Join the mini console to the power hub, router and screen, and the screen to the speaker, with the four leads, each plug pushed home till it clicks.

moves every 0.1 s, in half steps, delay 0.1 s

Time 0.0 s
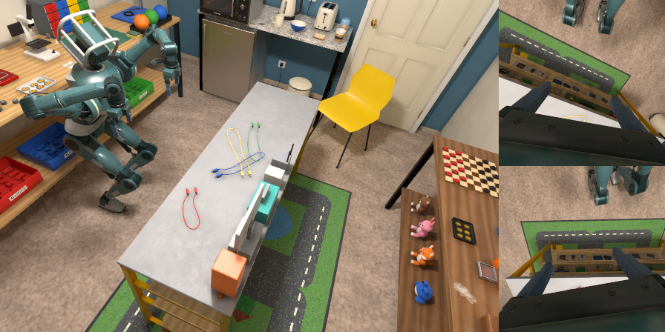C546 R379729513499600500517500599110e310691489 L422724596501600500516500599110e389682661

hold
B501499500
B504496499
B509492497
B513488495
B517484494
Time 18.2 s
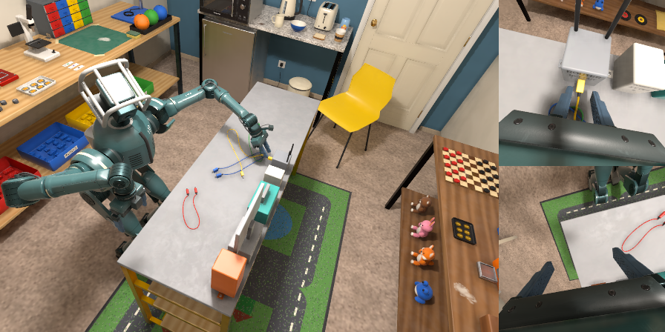C546 R421729396499600500538500593110e349691388 L551772538553581475457500410034e467720603

L429486460501554501500e477504525
L429504449501562501500
L429506446501564501500
L428508448501564501500
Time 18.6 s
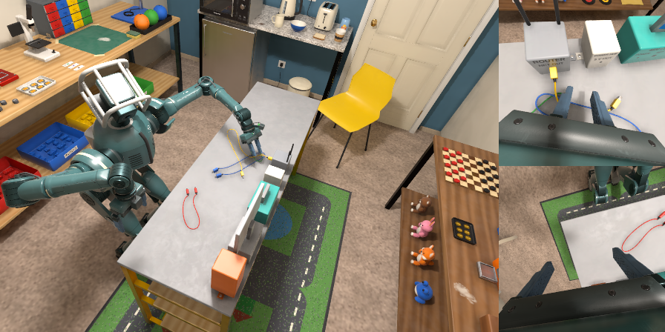C546 R421729396499600500538500593110e349691388 L536771529538582456423501436034e464722607

L429510449500562500500
L436522453499556501500
L449532458500546503500
L470534470501528501500
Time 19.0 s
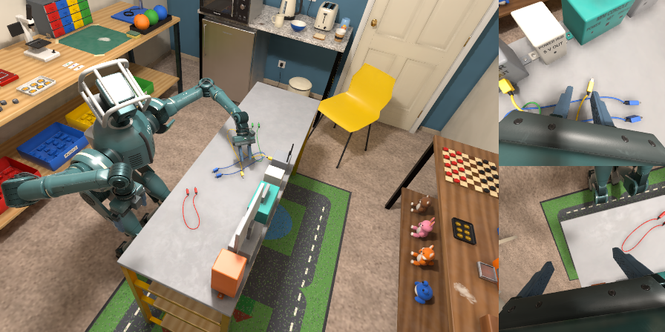C546 R421729396499600500538500593110e349691388 L522775519516582445404500472034e465725606

L489530483500512500500
L499518493
hold
hold
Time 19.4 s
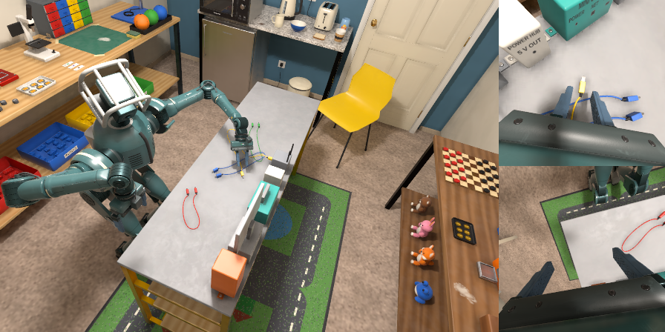C546 R421729396499600500538500593110e349691388 L521779516513582444403500477034e467726605

hold
L503504494499498507486
L507512487496496518500
L513522479492496531500
L516528473489494537500
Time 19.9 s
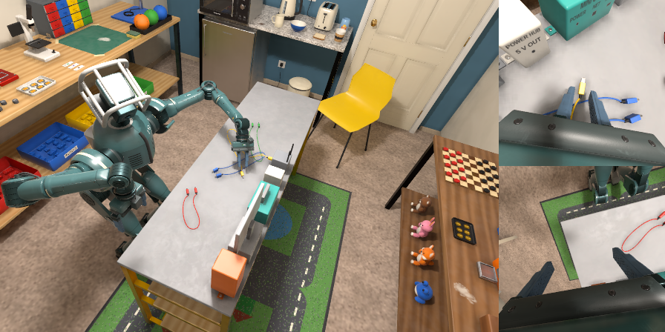C546 R421729396499600500538500593110e349691388 L522780515509582443403493476023e468726603

L511530480492496525500
L506526492497498511500e513504482
L501522499
L500516500
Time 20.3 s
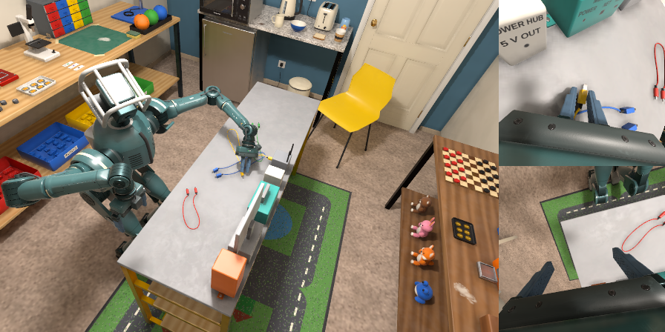C546 R421729396499600500538500593110e349691388 L524787511495579439407474474020e474729596

L494512500
L490510499
L484510499
L483512500
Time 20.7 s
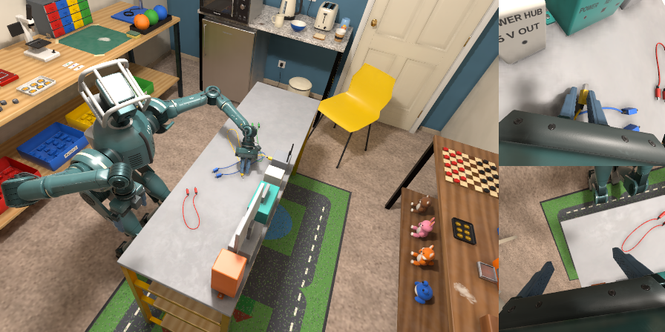C546 R421729396500600500538500593110e349691388 L523787511496579438407474474020e473729597

L484512501
L490510504
L494504503
L497500500
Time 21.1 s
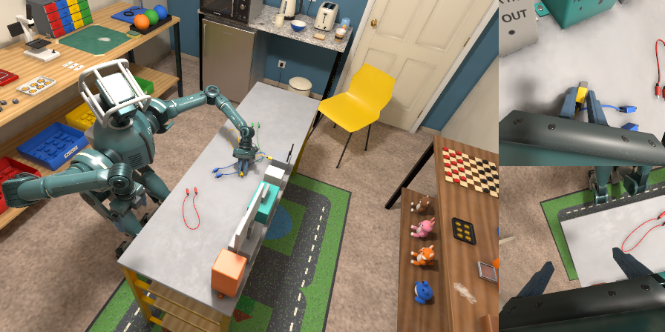C546 R421729396499600500538500593110e349691388 L520789511495579439407474474020e472729598

hold
hold
L500500500500500500497
hold
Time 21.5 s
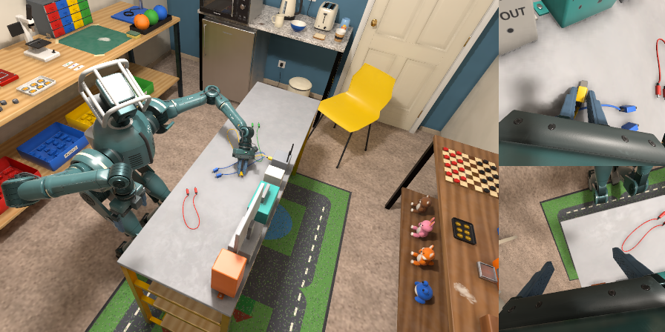C546 R421729396499600500538500593110e349691388 L520789511495579439407474474020e472729598

hold
L500500500501500496500
L497502500504500487500
L496504499506500480500
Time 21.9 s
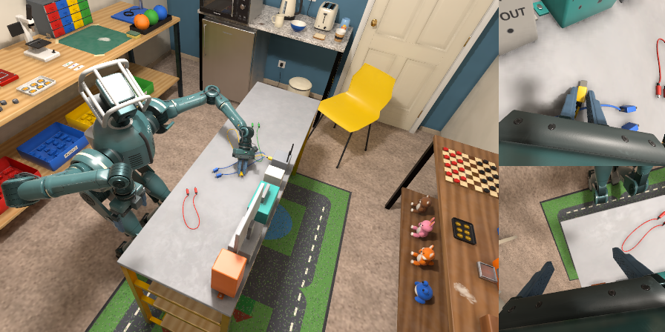C546 R421729396499600500538500593110e349691388 L520789511497580440407477473018e472729599

L496506499506500480497
L496506499506500480500
L496506499506500480500
L496510499504500484500
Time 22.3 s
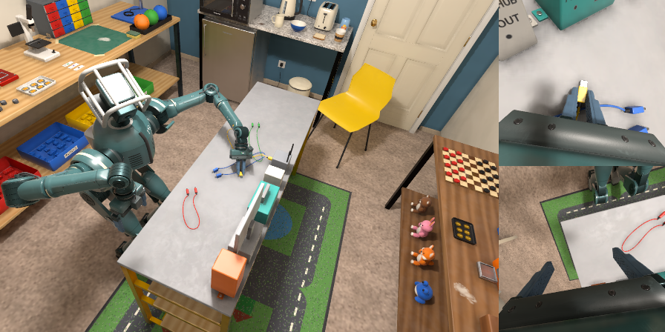C546 R421729396499600500538500593110e349691388 L519790511510582443404493473016e470727601

L496512499504500490500
L497512500503500494500
hold
hold
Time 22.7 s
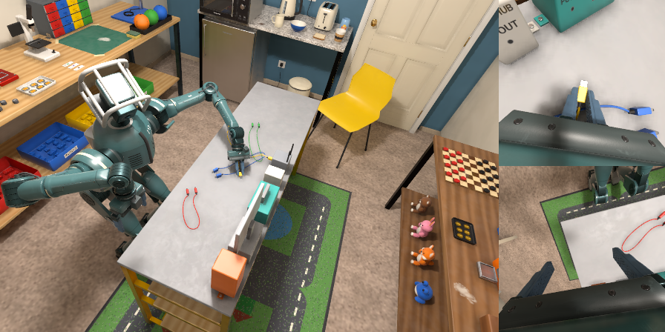C546 R421729396500600500538500593110e349691388 L519790511517581444404501473016e470727602

L497506500501500504492
L497502500501500504492
L497502500501500501492
hold
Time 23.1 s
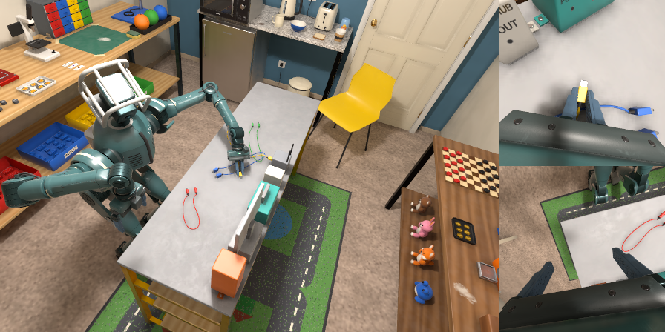C546 R421729396499600500538500593110e349691388 L519790510516582445404500472015e470727601

hold
L500498500
L500484500
L500462497500498500500
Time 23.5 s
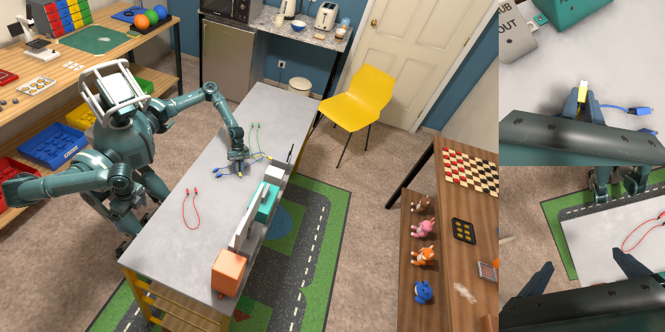C546 R421729396499600500538500593110e349691388 L519790511516582445404500472015e470727601

L501432482500486500500
L503418463500472500500e506452480
L501442442500458500500
L500478429500446500500
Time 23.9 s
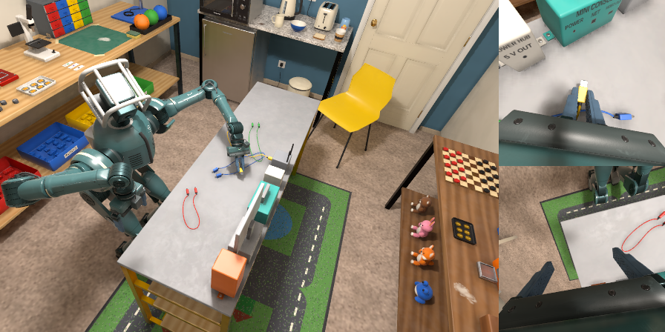C546 R421729396499600500538500593110e349691388 L519776505524582448409500459015e471718597

L501500425500440500500
L501502422497438500500e540476404
L504504419497436500500e540488390
L507510417497436500500
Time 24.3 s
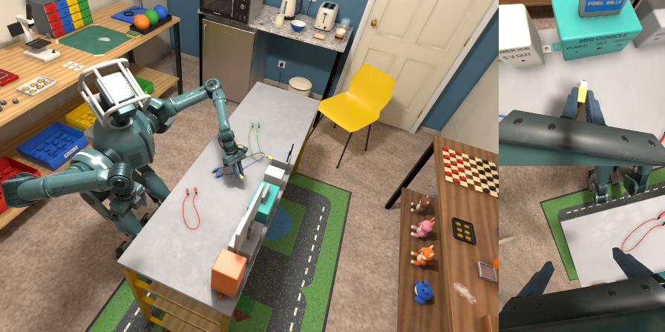C546 R421729396499600500538500593110e349691388 L519775489544582463435500424015e479711576

L516518422499450499500
L525528435499468499500
L528530455500484500500
L521522473
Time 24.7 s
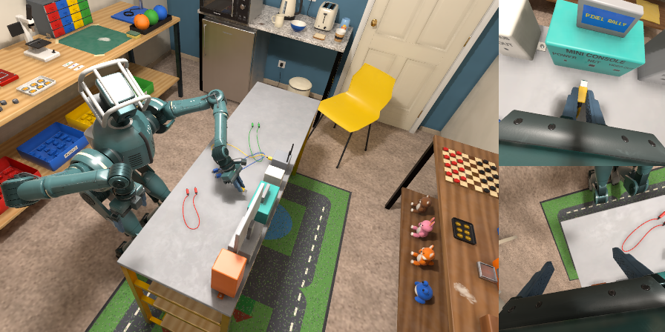C546 R421729396499600500538500593110e349691388 L523780473554581478462500408015e483713555

L511510489
hold
hold
L504500499
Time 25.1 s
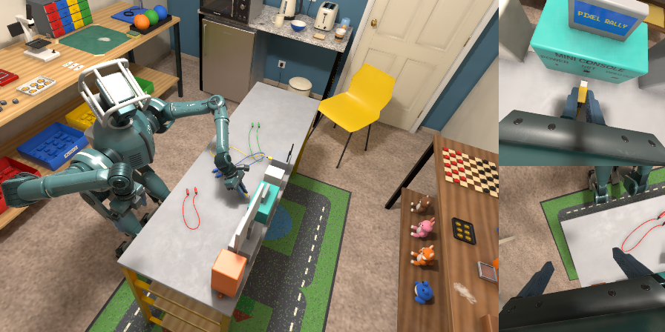C546 R421729396499600500538500593110e349691388 L525782471555581479463501407015e483714553

L508500497
L510502496
L513500493
L511500494
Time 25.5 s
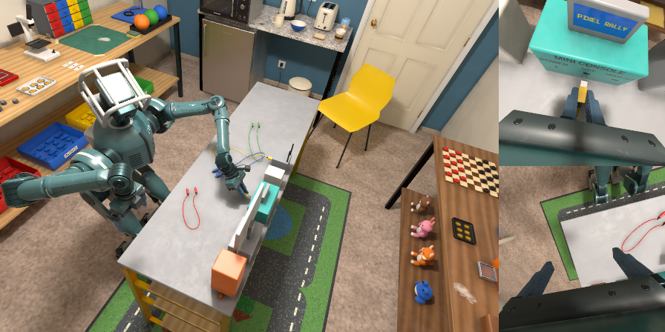C546 R421729396499600500538500593110e349691388 L527782470555581479463501407015e483715552

L508500494
L510500496
L511500494
L513500496
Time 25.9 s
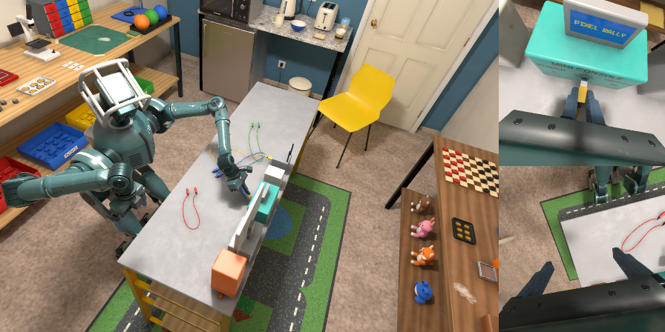C546 R421729396499600500538500593110e349691388 L529782469554581479463501407015e483716551

L513500496
hold
hold
hold
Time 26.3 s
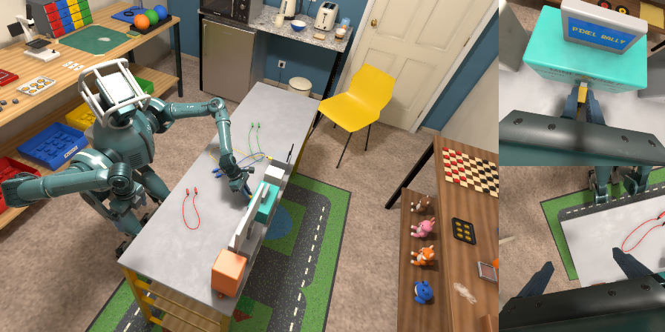C546 R421729396499600500538500593110e349691388 L531782468554581478463500407015e483716550

L503502500
L504502499
L508502497
L516500496
L520502494499500499500
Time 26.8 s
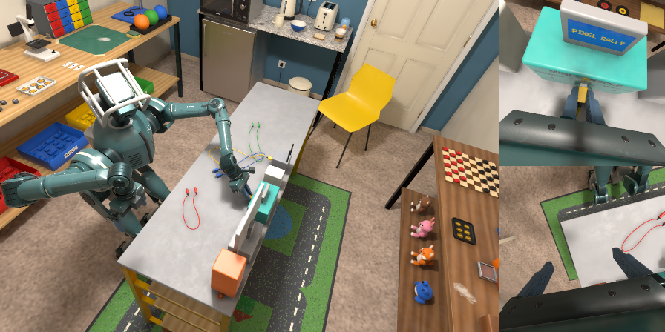C546 R421729396500600500538500593110e349691388 L531782468554581479463501407015e483716549

L521504493
L517504494
L511504497
L506502500
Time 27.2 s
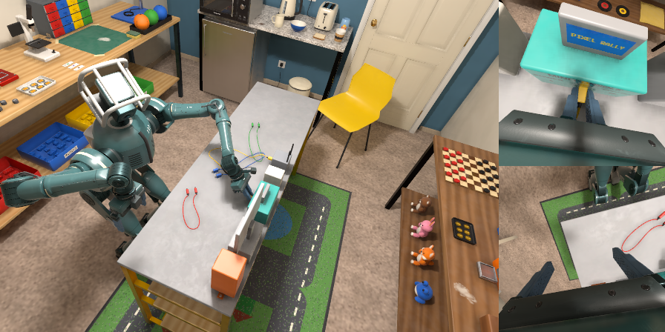C546 R421729396500600500538500593110e349691388 L533782467554581479463500407015e483717549

L499500501e497490503
L499498501
L499498501
hold
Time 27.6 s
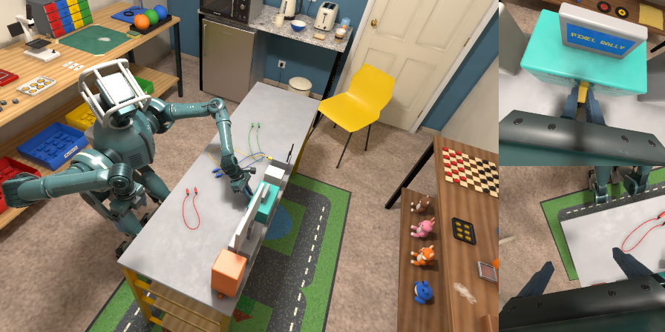C546 R421729396499600500538500593110e349691388 L533782467555581478463500407015e483716549

hold
L499498501500500500519
hold
hold
hold
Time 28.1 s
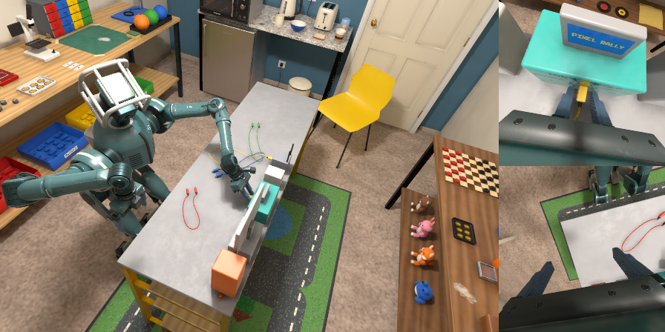C546 R421729396499600500538500593110e349691388 L532781468555581478463500407034e483716549

L496492501
L487478504
L473456513500506500500
L455436525500518500500
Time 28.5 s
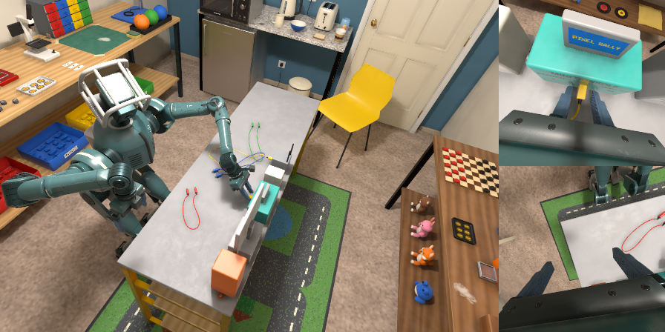C546 R421729396499600500538500593110e349691388 L529777469554581477461500408034e482713552

L450440533500536500500
L459470535500556500500
L467496535500568500500
L472506537501570501500e489526585
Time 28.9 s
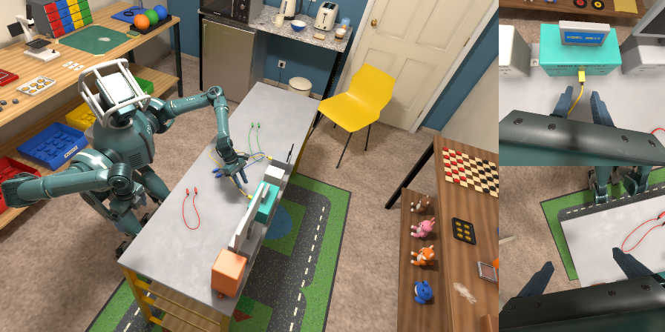C546 R421729396499600500538500593110e349691388 L520769476542581459430500428034e480712571

L469504537500570500500e487530575
L467504538500572500500
L469504540500572500500
L470504541500572500500
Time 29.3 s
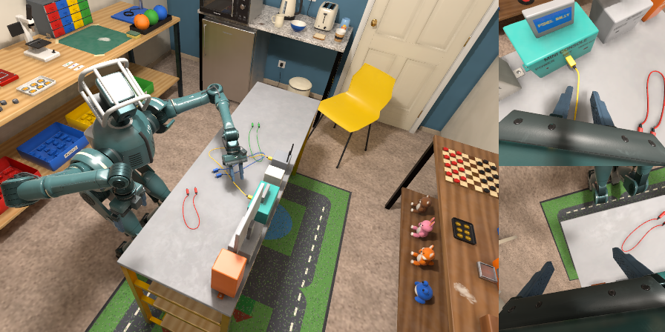C546 R421729396500600500538500593110e349691387 L514770485516581444404500472034e478719585

L469504542500572500500
L467504544501572499500
L467504544501572499500
L466504545500572500500
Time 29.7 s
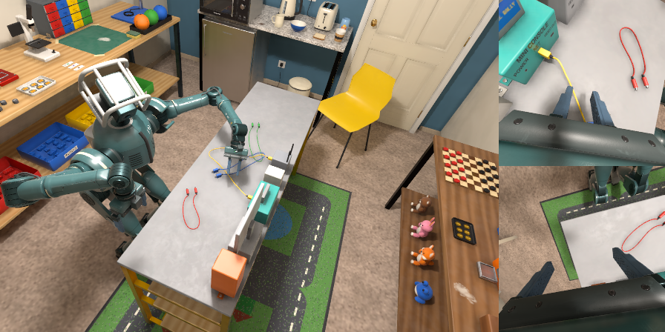C546 R421729396499600500538500593110e349691387 L507771494486582444403500525034e477726590

L467504547500570500500e506508492
L469504548501570499500
L470512547501568499500
L470524541501562499500
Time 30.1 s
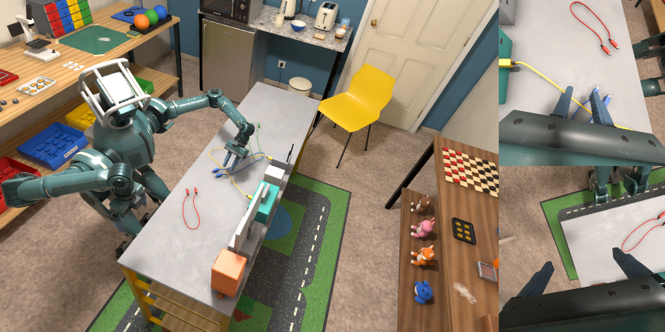C546 R421729396499600500538500593110e349691388 L500772505460582459428500570034e478729588

L475532528500546500500
L483534511500524500500
L490528501500508500500
hold
